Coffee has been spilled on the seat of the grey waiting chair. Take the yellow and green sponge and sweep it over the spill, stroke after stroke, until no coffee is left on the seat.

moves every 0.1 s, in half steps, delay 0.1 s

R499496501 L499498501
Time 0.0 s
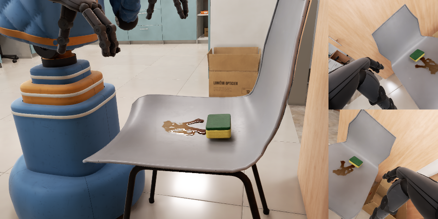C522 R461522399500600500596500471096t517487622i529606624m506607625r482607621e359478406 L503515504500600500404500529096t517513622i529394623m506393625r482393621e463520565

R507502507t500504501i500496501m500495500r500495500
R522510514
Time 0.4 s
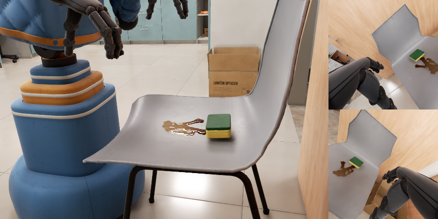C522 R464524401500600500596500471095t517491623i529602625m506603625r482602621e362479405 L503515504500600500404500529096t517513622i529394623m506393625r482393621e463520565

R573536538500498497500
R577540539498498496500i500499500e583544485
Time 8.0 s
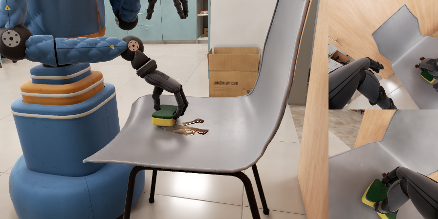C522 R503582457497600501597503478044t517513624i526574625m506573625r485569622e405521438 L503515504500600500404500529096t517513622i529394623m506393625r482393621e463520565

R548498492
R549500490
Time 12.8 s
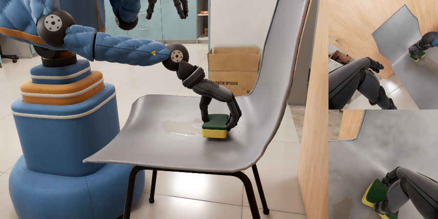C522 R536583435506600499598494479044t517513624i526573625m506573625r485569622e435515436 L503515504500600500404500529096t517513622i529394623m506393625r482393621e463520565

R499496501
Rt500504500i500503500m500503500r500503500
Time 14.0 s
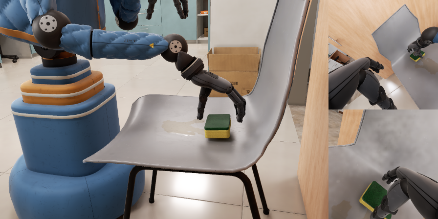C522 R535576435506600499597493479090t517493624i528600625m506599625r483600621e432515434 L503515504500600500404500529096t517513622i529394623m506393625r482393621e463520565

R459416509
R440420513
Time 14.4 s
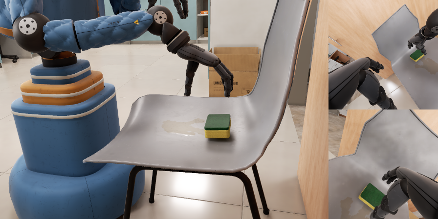C522 R526558437507600499597493479090t517494624i528599625m506599625r483600621e423515429 L503515504500600500404500529096t517513622i529394623m506393625r482393621e463520565

R440450513
R459466509
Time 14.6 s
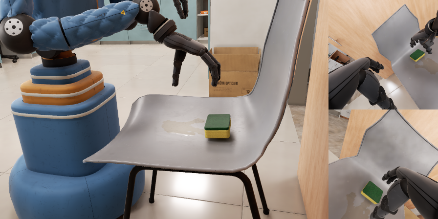C522 R518552439507600499597493479090t517494624i528599625m506599625r483600621e416515427 L503515504500600500404500529096t517513622i529394623m506393625r482393621e463520565

R479482505
hold
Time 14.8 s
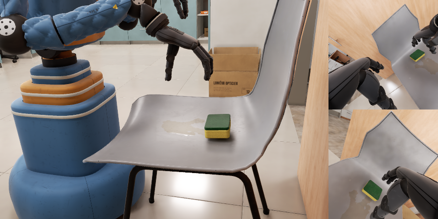C522 R514549439507600499597493479090t517494624i528599625m506599625r483600621e413515425 L503515504500600500404500529096t517513622i529394623m506393625r482393621e463520565

R499496501
hold
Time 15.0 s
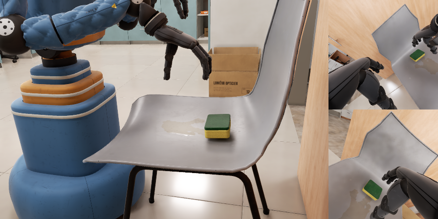C522 R514549439506600499597493479090t517494624i528599625m506599625r483600621e412515425 L503515504500600500404500529096t517513622i529394623m506393625r482393621e463520565

hold
hold
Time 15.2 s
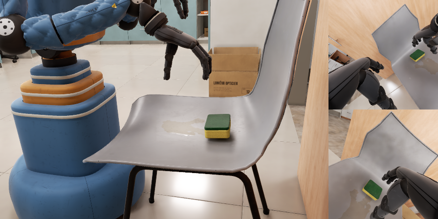C522 R514549439506600499597494479090t517494624i528599625m506599625r483600621e412515425 L503515504500600500404500529096t517513622i529394623m506393625r482393621e463520565

hold
hold
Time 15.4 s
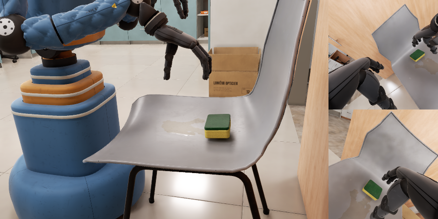C522 R514549439506600499597494479090t517494624i528599625m506599625r483600621e412515425 L503515504500600500404500529096t517513622i529394623m506393625r482393621e463520565

hold
hold
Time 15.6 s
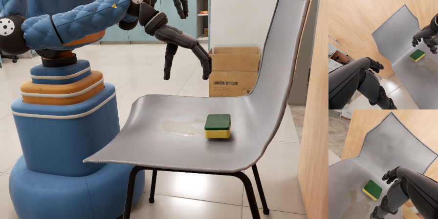C522 R514549439506600499597494479090t517494624i528599625m506599625r483600621e412515425 L503515504500600500404500529096t517513622i529394623m506393625r482393621e463520565

hold
hold
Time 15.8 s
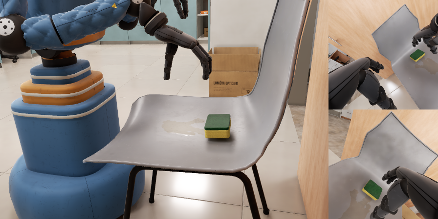C522 R514549439506600499597494479090t517494624i528599625m506599625r483600621e412515425 L503515504500600500404500529096t517513622i529394623m506393625r482393621e463520565

hold
hold
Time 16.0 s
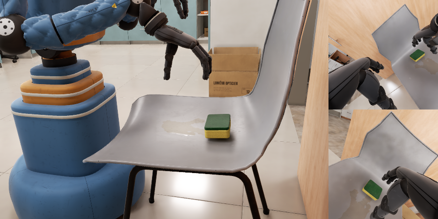C522 R514549439506600499597494479090t517494624i528599625m506599625r483600621e412515425 L503515504500600500404500529096t517513622i529394623m506393625r482393621e463520565

hold
hold
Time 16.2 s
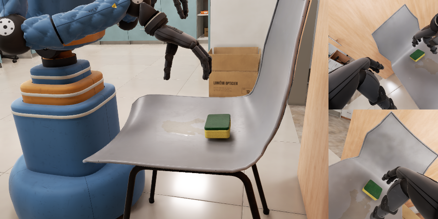C522 R514549439506600499597494479090t517494624i528599625m506599625r483600621e412515425 L503515504500600500404500529096t517513622i529394623m506393625r482393621e463520565

done
